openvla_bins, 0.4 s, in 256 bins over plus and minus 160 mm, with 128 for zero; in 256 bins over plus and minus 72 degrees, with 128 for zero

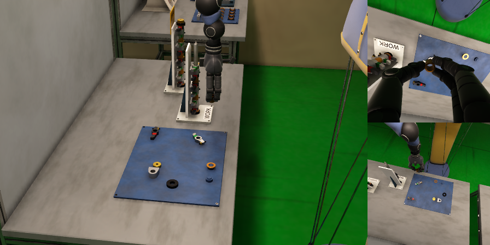R 107 -106 1800, 0 86 50, 7 50 -86, 14, tips 0 -19 176, 15 17 178, -15 18 178. Base. Camera 1022, 0 -86 -51

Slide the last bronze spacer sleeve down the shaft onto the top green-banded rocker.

120 56 119 128 128 128 1 128 128 128 128 128 128 128 128 128 128 128 128
